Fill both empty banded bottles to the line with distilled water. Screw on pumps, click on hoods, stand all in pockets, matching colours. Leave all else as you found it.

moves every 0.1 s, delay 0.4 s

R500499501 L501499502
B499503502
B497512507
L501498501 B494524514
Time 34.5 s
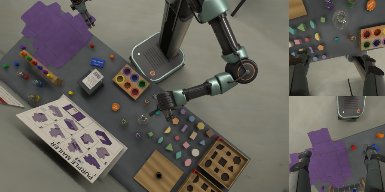C581 R414780415500600500558500418126t500425646i512574647m488574647e475747459 L526766277500600500442500582126t500575645i512426647m488426647e599695308

R504498499 B491536520
B488546526
L507502496 B485554531
B483560536
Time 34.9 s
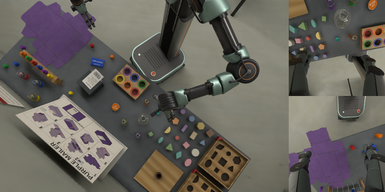C581 R415780412500600500559500419126t500425646i512574647m488574647e476747457 L529765276500600500441500581126t500575645i512426647m488426647e601695307

B481566539
B481565538
B481565538
B483561537
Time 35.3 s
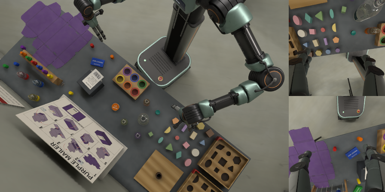C581 R437780385500600500566500425126t500425646i512574647m488574647e494747435 L563766260500600500434500575126t500575645i512426647m488426647e632695298

B485557534
B487549529
B489539523
B492528517
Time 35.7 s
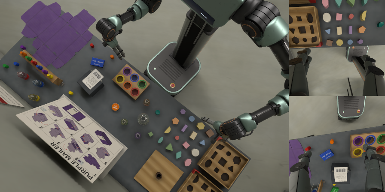C581 R465780358500600500574500433126t500425646i512574647m488574647e515747414 L604766247500600500426499567126t500575645i512426647m488426647e668695293

B496517510
hold
hold
hold
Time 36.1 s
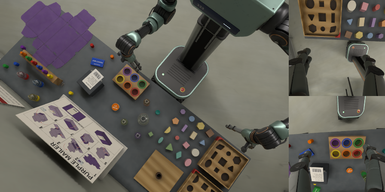C581 R484779341500600501578501438126t500425646i512574647m488574647e529747401 L631766241499600501422499562126t500575645i512426647m488426647e691696291

hold
hold
hold
R502499501
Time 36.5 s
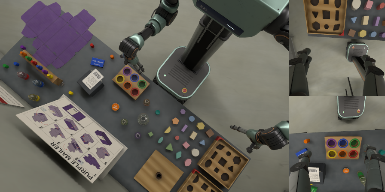C581 R484780341500600500579500438126t500425646i512574647m488574647e531747400 L631765241500600500421500562126t500575645i512426647m488426647e693696291

hold
hold
hold
hold
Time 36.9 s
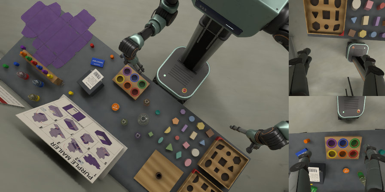C581 R485780340500600500579500438126t500425646i512574647m488574647e531747400 L633766241500600500421500562126t500575645i512426647m488426647e693695291

R501502501e500503499 L501502502e500504500
R501509501e500510499 L502510501e500512500
R501518502e500518500 L501518501e499521501
R500525502e500522501 L500524501e498530502
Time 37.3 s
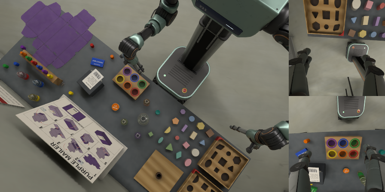C581 R485780340500600500579500438126t500425646i512574647m488574647e531747400 L632766241500600500421500562126t500575645i512426647m488426647e693695291

R499527501e500523501 L499525502e498532503
R499524501e500522500 L499523502e498528502
R500521501e500522499 L500521502e499523500
R500521502e500523499 L501520502e500523500
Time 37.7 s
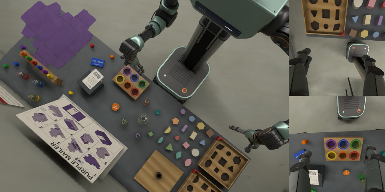C581 R485787340500600500579500438126t500425646i512574647m488574647e531753400 L632773241500600500421500562126t500575645i512426647m488426647e693703291

R500520501e500522499 L501519502e500522500
R500517501e499521499 L500516502e501518498
R500510501e498517498 L500509502e501509497
L500502501
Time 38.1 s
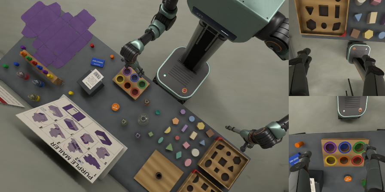C581 R485796340500600500579500438126t500425646i512574647m488574647e532760400 L632782241500600500421500562126t500575645i512426647m488426647e692711292

hold
hold
hold
Rt500501500i500499500m500499500
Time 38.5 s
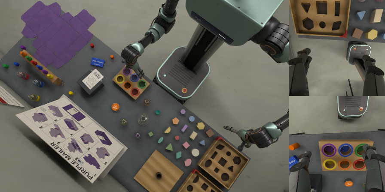C581 R485802340500600500579500438126t500425646i512574647m488574647e531769400 L632788241500600500421500562126t500575645i512426647m488426647e693717291

R500500499499502499500t500509500i500491500m500491500
R500501495498504497500t500512500i500488500m500488500
R500501490496508495500t500511500i500489500m500489500
R500501486494512493500t500508499i500490499m500490499
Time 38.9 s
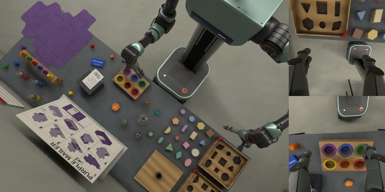C581 R485801340500600500579500438126t500425646i512573647m488573647e531769400 L632788241500600500421500562126t500575645i512426647m488426647e693717291

R501501483493514490500t500506500i500496500m500496500
R501501482494515489500t500506500i500496500m500496500
R501499482495515488500t500499501i500497500m500497500
R502497482495516488500t500511502i500485501m500485501
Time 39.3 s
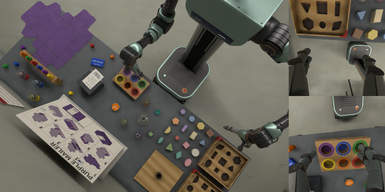C581 R485802336506600495571492431103t500439646i512559647m488559647e528768399 L632788241500600500421500562126t500575645i512426647m488426647e693717291

R503496482496515488500t500502500i500498500m500498500
R503496482496515487500t500507500i500495500m500495500
R502494482497515487500t500497498i500505499m500505499
R503494482498515487500 L500498502
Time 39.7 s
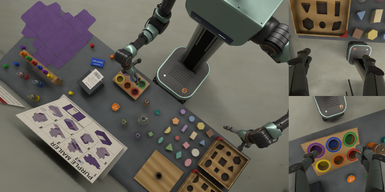C581 R486802328520597485553477418092t500444647i512552647m488552647e521767397 L632788241500600500421500562126t500575645i512426647m488426647e693717291

R503493482499514486500
R503493482499514486500
R503492482499515486500
R503493482499515486500i500501500m500501500
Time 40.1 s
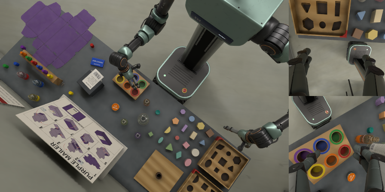C581 R488800320533591476529466410088t500446646i512552647m488552647e517765395 L632788241500600500421500562126t500575645i512426647m488426647e693717291

R503493483499514486500
R503493483499514486500
R503493483499514486500
R503493482500514486500
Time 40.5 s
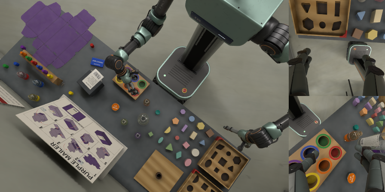C581 R490797312544584469505463407091t500445645i512553647m488553647e514763392 L632788241500600500421500562126t500575645i512426647m488426647e693717291

R502493482500514486500
R503493482499513486500
R503494483499514486500
R503493482499514485500
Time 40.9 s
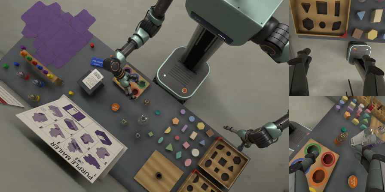C581 R491794303553573458476465409092t500445645i512554647m488554647e511761389 L632787241500600500421500562126t500575645i512426647m488426647e693717291

R502494483499513485500
R502494481499513485500
R502496481499514485500
R503496480499514485500
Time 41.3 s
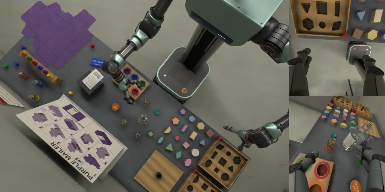C581 R493792295558562447453472416092t500445645i512554647m488554647e510760388 L632788241500600500421500562126t500575645i512426647m488426647e693717291

R503499480499514486500
R503502480498514486500
R503506481498514487500
R502508483498513489500
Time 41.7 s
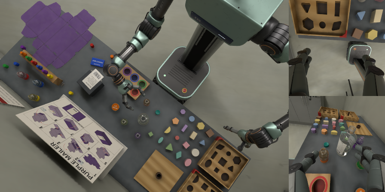C581 R494790287558549435433484428092t500445645i512554647m488554647e511760386 L632788241500600500421500562126t500575645i512426647m488426647e693717291

R502507487499510492500
R501505493500506495500
R500501498500503498500
hold
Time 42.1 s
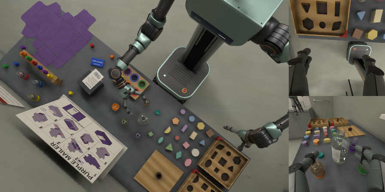C581 R495791279554538425420495440092t500445645i512554647m488554647e513760384 L632788241500600500421500562126t500575645i512426647m488426647e693717291

R500499501
hold
R500499501
hold
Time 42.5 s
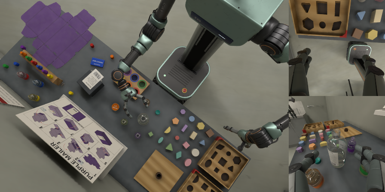C581 R495793275550535420415500447092t500445645i512554647m488554647e515761384 L632788241500600500421500562126t500575645i512426647m488426647e693717291

hold
hold
hold
R500498503
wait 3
R503501497499500499500
R507504492
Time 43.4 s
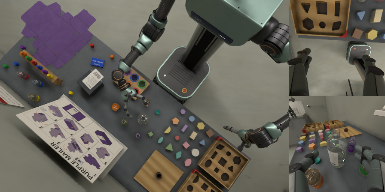C581 R495793276550535421415500447092t500445645i512554647m488554647e515761384 L632788241500600500421500562126t500575645i512426647m488426647e693717291

R512509484
R515513478500501500500
R517515475
R516514476t500505500i500496500m500496500
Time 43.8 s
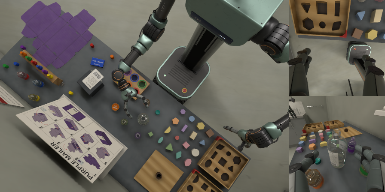C581 R496794274550534420415500447092t500445645i512554647m488554647e516761382 L632787241500600500421500562126t500575645i512426647m488426647e693717291

R513512480t500506500i500495500m500495500
R510509484i500495500m500495500
R507507489i500495500m500495500
R506505492i500495500m500495500
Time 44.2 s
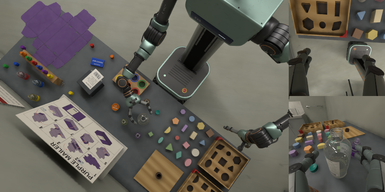C581 R502799265550534420415500447091t500445645i512554647m488554647e517758376 L632788241500600500421500562126t500575645i512426647m488426647e693717291

R503502496t500502500i500495500m500495500
Rt500503500i500495500m500495500
Rt500504500i500495500m500495500
Ri500495500m500495500
